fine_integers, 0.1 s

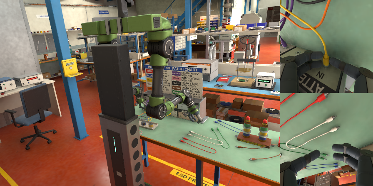R 373 -320 111, 25 -11 -96, 43 90 0, 27, tips 0 -23 129, 12 21 130, -12 22 130. L 530 278 29, 23 -45 -86, 10 89 -44, 14, tips 0 15 127, 12 -16 130, -12 -15 129. Base. Camera -883 -846 838, 72 61 -33, 62 -78 -9
37342,-31989,11127,6282,28001,-802,2688,0,-2271,12949,1151,2083,13021,-1152,2171,13023,52953,27768,2918,611,28107,-6668,1381,0,1541,12710,1152,-1562,12980,-1152,-1538,12949,0,0,0

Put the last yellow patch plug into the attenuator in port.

37333,-31995,11126,6281,27989,-800,2725,0,-2251,12941,1152,2073,13030,-1151,2260,13040,52979,27750,2926,614,28093,-6663,3082,0,2488,12953,1152,-2243,13014,-1151,-2240,13034,22,2,-2
